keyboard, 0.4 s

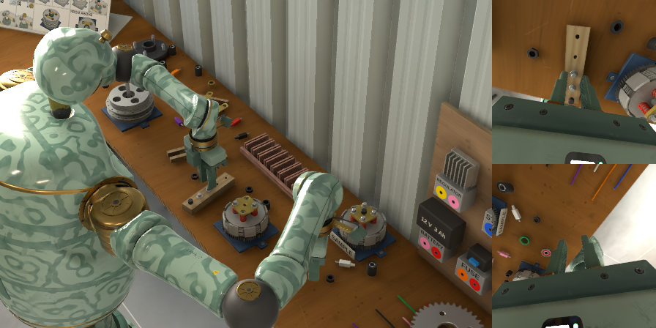R 97 1212 1074, 0 100 0, -18 0 -98, 26. L -140 1309 1458, 1 100 1, 63 0 -78, 22. Base. Camera 1363, -2 65 76, 100 4 0

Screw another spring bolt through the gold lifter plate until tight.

L> f14
